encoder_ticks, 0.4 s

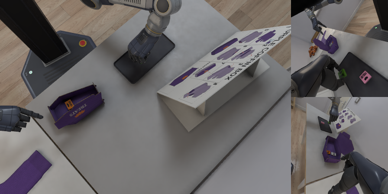R joints 16 8 -6 109 40 -97 -57, 414 -142 103, 5 8 -100, 51 85 9, 71, tips 15 -12 123, 15 105 124, 6 43 74, -10 40 66, -22 39 59. L joints 40 25 -9 82 45 -114 -112, 431 315 68, 21 0 -98, 3 100 1, 11, tips 15 -29 124, 15 -66 125, 7 -43 67, -10 -42 59, -22 -41 53. Torso joints 585. Base. Camera 758 126 916, -22 14 -97, 54 84 0
2232,2143,1982,3283,2505,946,1398,71,15,-12,123,15,105,124,6,43,74,-10,40,66,-22,39,59,2509,2338,1944,2985,2556,750,772,11,15,-29,124,15,-66,125,7,-43,67,-10,-42,59,-22,-41,53,585,0,0,2048

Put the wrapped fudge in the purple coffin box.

2232,2143,1982,3283,2505,946,1398,71,15,-12,123,16,106,124,6,43,75,-10,40,65,-22,39,59,2376,2277,1896,3111,2573,766,939,0,15,-33,123,15,-62,124,7,-44,66,-10,-41,60,-21,-41,54,585,0,0,2048
